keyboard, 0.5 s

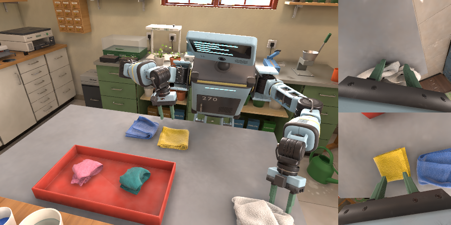R 3 526 866, 17 98 -4, -96 18 22, 44. L 410 652 475, -13 90 -42, 55 -29 -78, 49. Base. Camera 1476, 1 50 86, 100 -2 0

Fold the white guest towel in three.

L> f1 x13
